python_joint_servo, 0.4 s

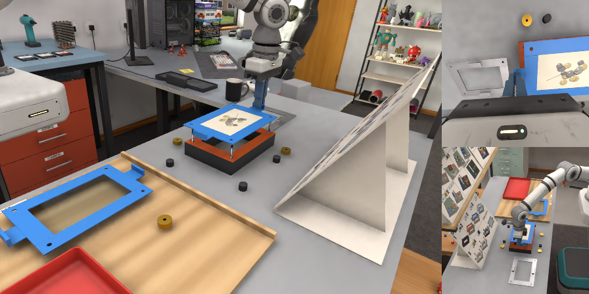R joints -42 59 58 0 63 48, 584 476 99, -1 0 -100, -10 -100 0, 4. Torso joints 569. Base. Camera 881 -238 369, -44 77 -47, 85 52 6
arm.servo_j([-0.735, 1.021, 1.017, 0.007, 1.106, 0.832])
arm.gripper.move(0.004)
torso.move(0.569)
base.move(0.000, 0.000, 0.000)

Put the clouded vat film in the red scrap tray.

arm.servo_j([-0.634, 0.895, 1.265, -0.002, 0.988, 0.736])
arm.gripper.move(0.000)
